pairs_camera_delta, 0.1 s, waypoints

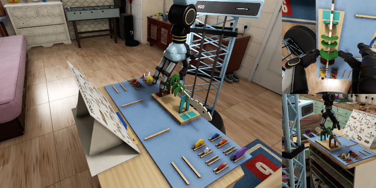R 161 -75 813, 1 83 56, -86 29 -42, 55, tips 0 -40 176, 30 95 176, 0 38 178, -30 95 176. Base. Camera 1348, -1 -83 -56

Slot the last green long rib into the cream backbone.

position x=+1 y=+2 z=+1 rotation rx=-0.2 ry=+0.4 rz=+0.5 grip=-14 thumb thumb_x=+0 thumb_y=+7 thumb_z=-2 index index_x=+0 index_y=+1 index_z=+0 middle middle_x=+0 middle_y=-11 middle_z=-2 ring ring_x=+0 ring_y=+1 ring_z=+0 | base forward=+0 left=+0 turn_left=+0.0
